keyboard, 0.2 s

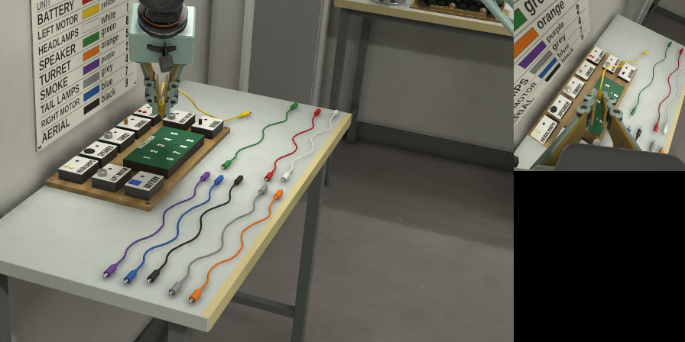R -143 660 1621, -3 87 49, 100 0 7, 10. Camera 1577, 3 44 90, 100 -8 0

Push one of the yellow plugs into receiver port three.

> a6 f5 s3 i7 q3 j1 x10
